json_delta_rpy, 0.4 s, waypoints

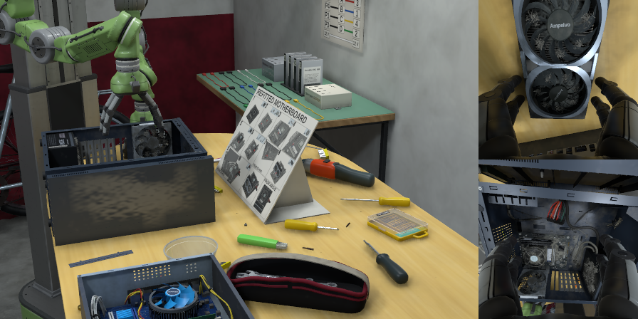R 479 -171 244, 0 -1 -100, -44 -90 1, 126, tips 18 -74 147, 18 74 147, -18 74 146, -18 -74 146. L 196 117 28, 0 0 -100, 76 65 0, 115, tips 18 66 147, 18 -66 147, -18 -66 147, -18 66 147. Base. Camera 1822 -1274 759, -62 71 -34, 76 65 -2

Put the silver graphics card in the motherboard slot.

{"right": {"position": {"x": 0.0, "y": -0.3, "z": 0.0}, "rotation": {"roll": 0.0, "pitch": 0.2, "yaw": 0.2}, "thumb": {"thumb_x": 0.1, "thumb_y": -0.1, "thumb_z": -0.1}, "index": {"index_x": 0.0, "index_y": -0.2, "index_z": -0.1}, "middle": {"middle_x": 0.0, "middle_y": 0.1, "middle_z": -0.3}}, "left": {"position": {"x": 0.0, "y": 0.0, "z": 0.1}, "grip": 0.66, "thumb": {"thumb_x": 0.0, "thumb_y": -13.1, "thumb_z": 0.0}, "index": {"index_x": 0.0, "index_y": 20.8, "index_z": 0.0}, "middle": {"middle_x": 0.0, "middle_y": 19.1, "middle_z": 0.0}, "ring": {"ring_x": 0.0, "ring_y": -19.1, "ring_z": 0.0}}, "base": {"forward": 0.0, "left": 0.1, "turn_left": 0.0}}
